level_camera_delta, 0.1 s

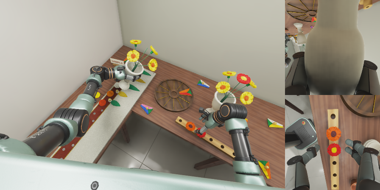R 315 718 268, -19 97 12, 58 1 81, 66, tips 0 -42 146, 12 41 146, -12 41 147. L -26 598 561, 91 24 34, -30 -19 94, 42, tips 0 34 143, 12 -22 143, -12 -28 144. Base. Camera 823, 0 84 55, 100 0 0

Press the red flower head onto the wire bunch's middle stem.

R526522484496501493501t500500500m500500500 L500500500500500501485t500469491i500517496m500524494 B500500500
